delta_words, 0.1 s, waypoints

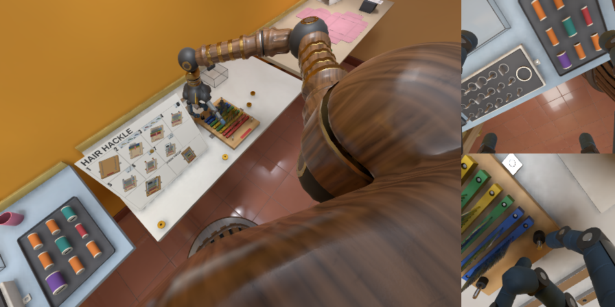R -150 691 632, 3 100 0, -78 2 62, 103, tips 0 -148 155, 27 0 179, 0 -26 114, -27 0 179. L -725 430 -100, 0 100 0, 44 0 90, 195, tips 0 110 179, 110 0 179, 0 -110 179, -110 0 179. Base. Camera 765, 0 88 48, 100 0 0

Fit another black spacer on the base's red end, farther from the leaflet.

R up 20 away 30 tipnear 2 ccw 14 tipright 3 close 1t500498498i500500500m500500500r500500500 L right 0 tipaway 0 B500500500
